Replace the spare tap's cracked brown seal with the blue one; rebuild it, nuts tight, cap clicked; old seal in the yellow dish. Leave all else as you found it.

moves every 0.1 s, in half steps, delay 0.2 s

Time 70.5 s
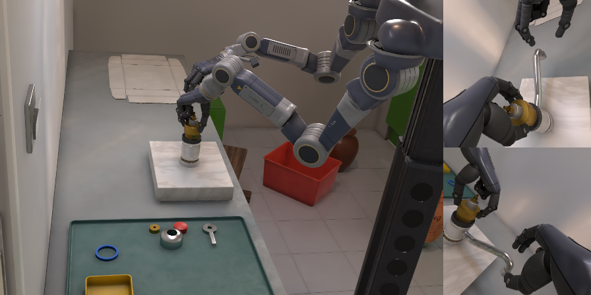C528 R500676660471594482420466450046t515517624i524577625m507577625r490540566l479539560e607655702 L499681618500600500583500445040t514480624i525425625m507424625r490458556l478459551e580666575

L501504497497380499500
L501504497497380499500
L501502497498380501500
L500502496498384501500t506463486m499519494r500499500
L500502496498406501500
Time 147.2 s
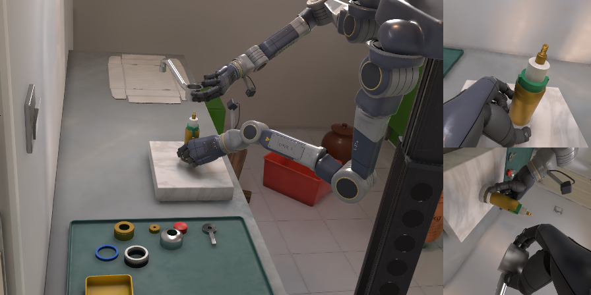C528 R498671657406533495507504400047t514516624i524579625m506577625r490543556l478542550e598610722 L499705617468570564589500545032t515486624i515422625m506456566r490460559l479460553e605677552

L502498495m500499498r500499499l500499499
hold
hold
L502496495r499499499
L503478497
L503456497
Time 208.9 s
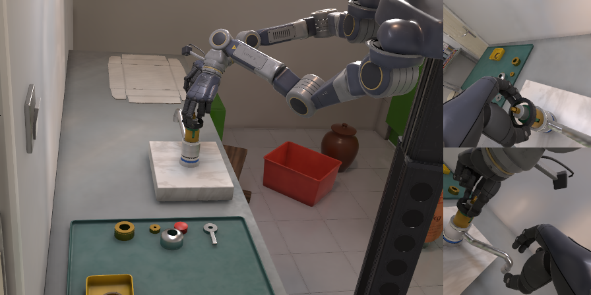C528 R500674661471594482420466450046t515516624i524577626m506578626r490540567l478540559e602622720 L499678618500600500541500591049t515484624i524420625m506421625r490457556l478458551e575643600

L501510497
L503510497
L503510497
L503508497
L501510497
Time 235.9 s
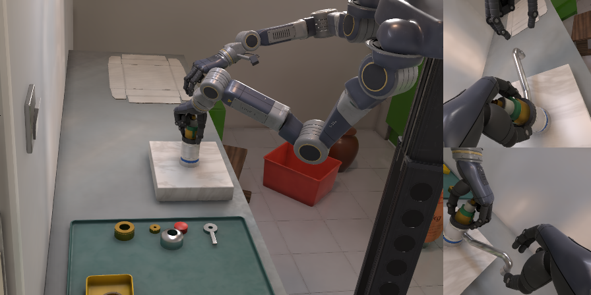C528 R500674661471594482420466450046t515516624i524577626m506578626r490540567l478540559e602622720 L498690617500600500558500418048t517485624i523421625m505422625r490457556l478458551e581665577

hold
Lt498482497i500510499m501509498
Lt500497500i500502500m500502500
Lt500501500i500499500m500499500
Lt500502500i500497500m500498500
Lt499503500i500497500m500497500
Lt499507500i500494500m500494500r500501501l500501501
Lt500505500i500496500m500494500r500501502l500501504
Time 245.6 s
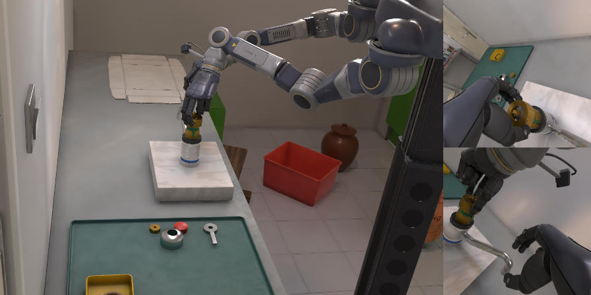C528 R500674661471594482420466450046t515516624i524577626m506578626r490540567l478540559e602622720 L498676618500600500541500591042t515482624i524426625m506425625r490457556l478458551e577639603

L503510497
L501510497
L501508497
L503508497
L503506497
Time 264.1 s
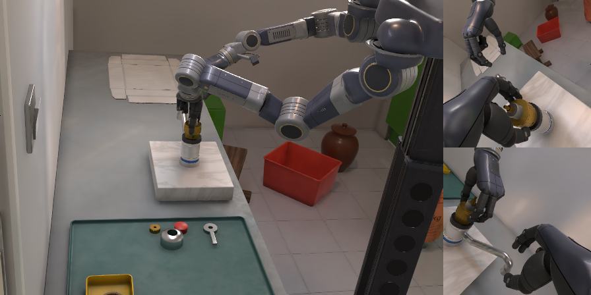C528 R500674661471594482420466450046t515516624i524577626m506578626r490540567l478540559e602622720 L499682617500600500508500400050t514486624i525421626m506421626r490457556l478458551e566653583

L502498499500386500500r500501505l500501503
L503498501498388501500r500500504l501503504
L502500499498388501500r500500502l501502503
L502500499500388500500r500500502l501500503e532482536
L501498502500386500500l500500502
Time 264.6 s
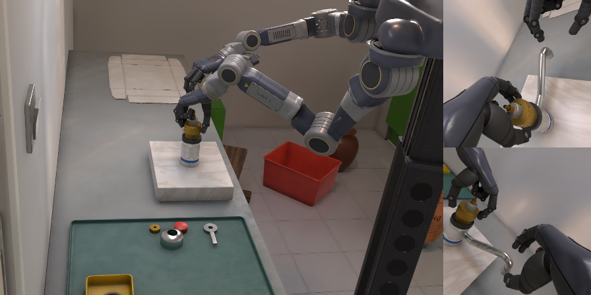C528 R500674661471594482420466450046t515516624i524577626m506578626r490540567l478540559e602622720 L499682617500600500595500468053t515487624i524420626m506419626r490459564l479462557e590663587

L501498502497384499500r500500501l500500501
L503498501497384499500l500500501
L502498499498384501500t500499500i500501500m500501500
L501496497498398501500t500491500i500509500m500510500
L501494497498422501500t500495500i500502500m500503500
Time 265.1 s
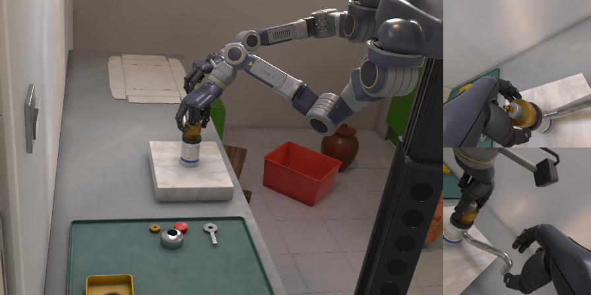C528 R500674661471594482420466450046t515516624i524577626m506578626r490540567l478540559e602622720 L499682618501600501580499560053t515487624i524420626m506419626r490459566l479461559e590653597

L501496497498452501500t501486498i499507499m500506498r500500498l500499498
L503498497500480500500t503476495i499510498m500510497r500500497l501500497
L503498497502510499500t503472493i499513497m500513496r500500497l501500497
L503498497502538499500r500500497l501499497
L501500497500570500500t503471492i498515497m500514496r500500497l501499498e550550484
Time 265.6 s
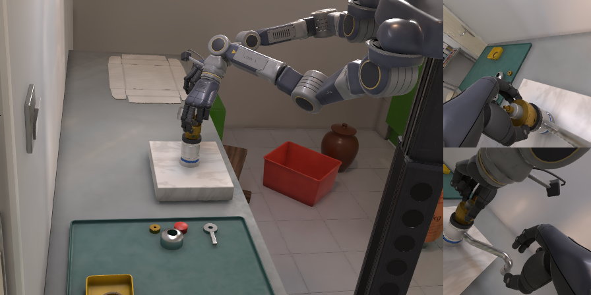C528 R500674661471594482420466450046t515516624i524577626m506578626r490540567l478540559e602622720 L499682618500600500542500591042t515481624i524425625m506425625r490459563l479461557e578641603

L501500497500598500500r500500497l500500498
L503500497500612500500r500500497l500500498
L503500497500614500500
L501500497500612500500t501471492r500499497l500499498
L502500499500612500500
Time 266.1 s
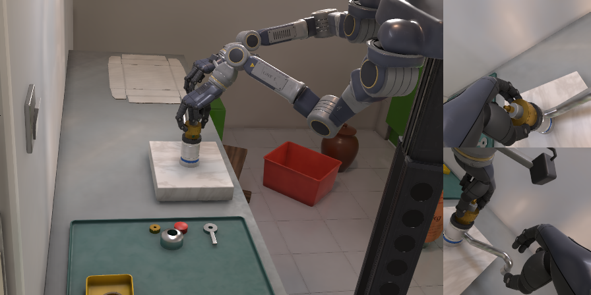C528 R500674661471594482420466450046t515516624i524577626m506578626r490540567l478540559e602622720 L499682618501600500594500534041t516481624i524425625m506425625r490459559l479460553e591655596

L504500498500612500500
L503500497502612499500r499499499l500499499e457502479
L503500497502614499500
L503500497502616499500
L503500497502618499500e408462492
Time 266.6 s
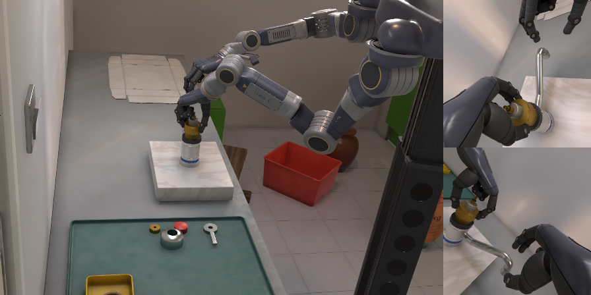C528 R500674661471594482420466450046t515516624i524577626m506578626r490540567l478540559e602622720 L499682617500600500577500436041t516481624i524425625m506425625r490458556l478459551e587662586

L503498497502618499500
L503498497500608500500
L503498497500588500500
L503498497500560500500t501482496i499509498m500509498
Lt500497500i500502500m500502500
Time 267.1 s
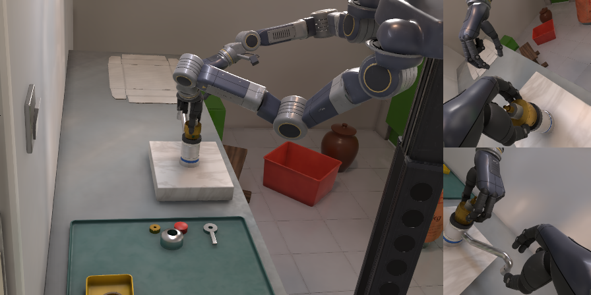C528 R500674661471594482420466450046t515516624i524577626m506578626r490540567l478540559e602622720 L498682618500600500484500401041t515481624i524425625m506425625r490458556l478458551e565652583

L503498497500496500500t500501500i500499500m500499500
L503498497500468500500t500502500i500498500m500498500
L503500497500440500500t500503500i500497500m500497500e547530515
L503500497500410500500t500506500i500495500m500496500r500501501l500501501
L504500498500392500500t500504500m500496500r500503503l500501504
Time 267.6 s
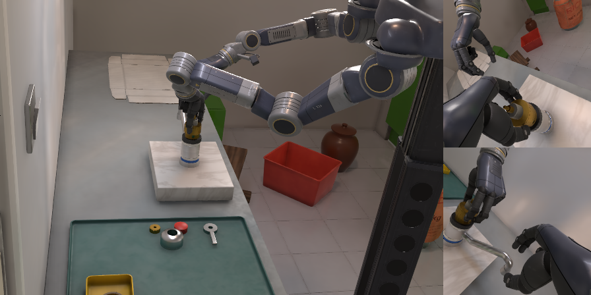C528 R500674661471594482420466450046t515516624i524577626m506578626r490540567l478540559e602622720 L499682617500600500481500402046t515483624i524422625m506422625r490458556l478458551e561650582

L504498498500386500500t500502500i500499500m500499500r500501506l500501503
L502498499500384500500i500501500l501501505e583530513
L502498499500386500500t500499500r500501503l501501504
L502500499498388501500r500500502l501501504
L502500499498388501500r500500502l500500502
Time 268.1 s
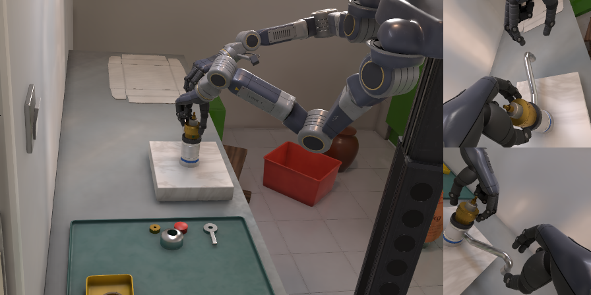C528 R500674661471594482420466450046t515516624i524577626m506578626r490540567l478540559e602622720 L499682617501600500574500433054t515488625i524419625m506419625r490460562l478460556e583661585

L503500501498388501500r500500502
L501498502498386501500r500500502
L501498502498384501500l501500501e483444559
L501498502498382501500
L502496499498388501500t500495500i500505500m500505500
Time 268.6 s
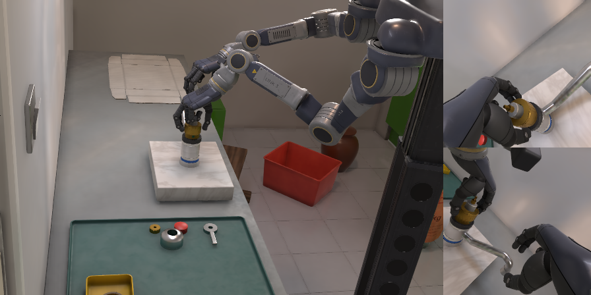C528 R500674661471594482420466450046t515516624i524577626m506578626r490540567l478540559e602622720 L499682617500600501595499531053t515487625i524419625m506419625r490460565l478461559e592658593

L501494497498410501500t500490500i500510500
L501496497500436500500t500495500i500505500m500505500
L502496495500466500500t501500500i499501500m500501500
Lt503488498i499505499m500506498r500499499l500500499
Lt504476495i499510498m500510497r500500497l500500497
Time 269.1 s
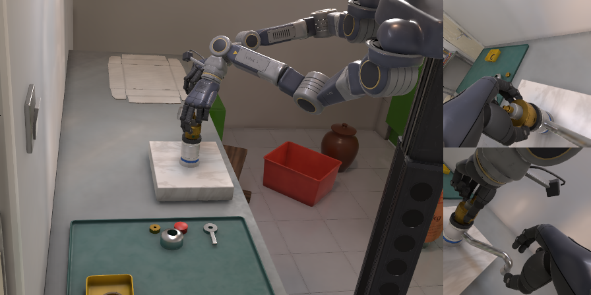C528 R500674661471594482420466450046t515516624i524577626m506578626r490540567l478540559e602622720 L499682618500600500542500591045t513483625i524424626m506424626r490460566l479461560e580641603

Lt504470492i499514497m500513496
L501498497500504500500r500500497l501500497
L499498498500522500500t503470492i498515497m500514496r500500497
L499498498500542500500l501499498
L501498497502566499500r500500497l500500498e550546484
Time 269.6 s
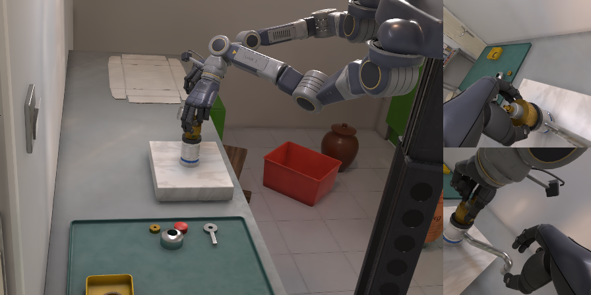C528 R500674661471594482420466450046t515516624i524577626m506578626r490540567l478540559e602622720 L499682618500600500544500590041t515481624i524425625m506425625r490460562l479460556e579641604

L501498497502586499500
L502500499501594502500r500499497l500500498
L502500499501592502500
L502498499500584500500
L502498499500576500500r500499499l500499498
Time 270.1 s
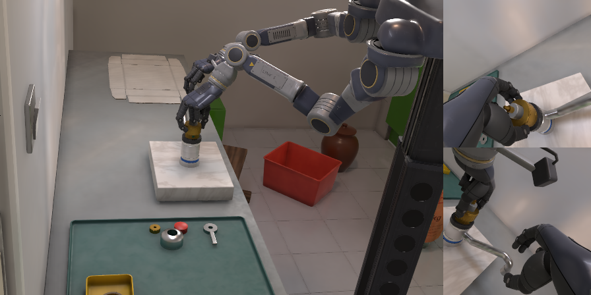C528 R500674660471594482420466450046t515516624i524577626m506578626r490540567l478540559e602622720 L499682618500600500591500540041t514482624i524425625m506426625r490460558l479460553e591653598

L504498498500568500500
L504498498500564500500e493512483
L504498498500562500500r499499499l500499499
L504498498500560500500
L504498500502562499500
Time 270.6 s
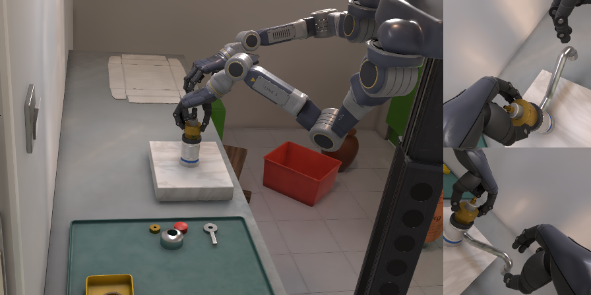C528 R500674660471594482420466450046t515516624i524577626m506578626r490540567l478540559e602622720 L499682617500600500597500475041t516481625i524425625m506426625r490459557l478459551e592661590

L504498500502562499500
L504498500500562500500t497471491i499516496r500499500
L507498501500560500500
L508498503502546499500t493471492i500518497m500511497e471486503
L507498501502530499500
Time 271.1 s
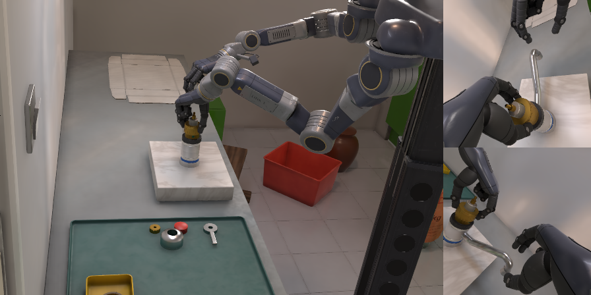C528 R500674660471594482420466450046t515516624i524577626m506578626r490540567l478540559e602622720 L498682617500600500570500428040t521481624i523424625m505427625r490457556l478458551e585662586

L507498501499524498500t490472492
L506498500499524498500
L504498500499524498500t488472491m502512496
L506500500500524500500
L506500500500524500500t487472491
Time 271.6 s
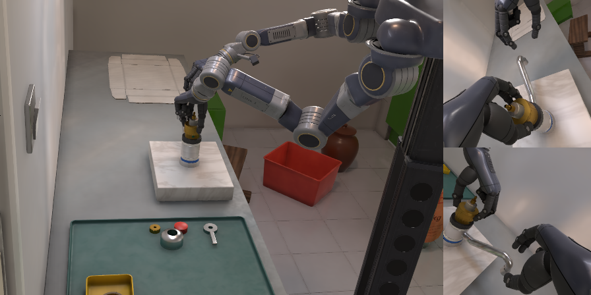C528 R500674661471594482420466450046t515516624i524577626m506578626r490540567l478540559e602622720 L498682617500600500549500413040t522480624i524424626m504427625r490457556l478458550e579659586

L504498498500498500500t486472491
hold
Lt485472491i498517496m503512496
hold
L501498497
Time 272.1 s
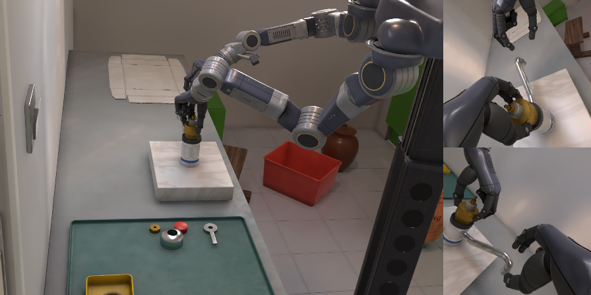C528 R500674661471594482420466450046t515516624i524577626m506578626r490540567l478540559e602622720 L498682617499600500548501412040t520480624i525424626m504426625r490457556l478458550e579659585

Lt488475493i499514497m501511497
Lt497490498i499506499m501504499
Lt509502501i499500500m499499500
Lt509503500i499498500m499498500
Lt507503500i499497500m500497500
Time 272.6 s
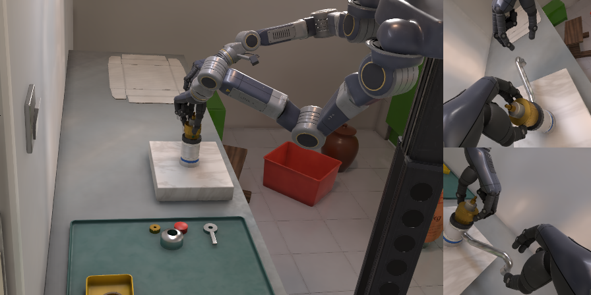C528 R500674661471594482420466450046t515516624i524577626m506578626r490540567l478540559e602622720 L498682617499600500547501412041t511480624i525423626m505426625r490457556l478458550e578659585

Lt503503500i500496500m500496500
Lt500506500i500495500m501493500r500502503l501501503
Lt498504500i500498500m501496500r500503504l500501503
Lt497502500r500502506l501502506
Lt497500500m501500500l500501503
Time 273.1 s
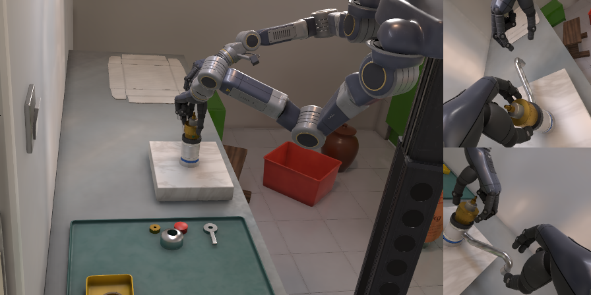C528 R500674661471594482420466450046t515516624i524577626m506578626r490540567l478540559e602622720 L498682617499600500546501411054t519487624i524418626m505419625r490458558l478459552e578659585

hold
Lr500500502l500500502
Lr500500502
L503484497r500500502
L503464497r500500502l501500502
L501440497
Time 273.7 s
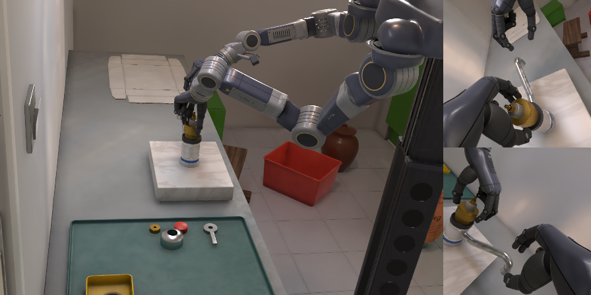C528 R500674661471594482420466450046t515516624i524577626m506578626r490540567l478540559e602622720 L498680617499600500546500411055t515488624i524418626m506418625r490460565l478460558e578659586

L501424497
L502430484500494500500
L501452465500488500500e487484510
L501474435500478500500e497500499
L501490409500466500500t500502500i499498500m500497500e503514486
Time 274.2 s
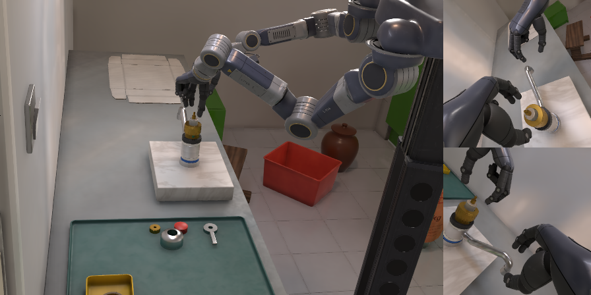C528 R500674661471594482420466450046t515516624i524577626m506578626r490540567l478540559e602622720 L498665615499600500549501413055t515488624i524418626m506418625r490460566l479460559e574654588

L499514392499458498500t500504500i499497500m500496500e514526475
L499536388499454498500e522534469
L498556390500452500500e533540465
L499570399500452500500e540542462
L501576402500454500500e542540461
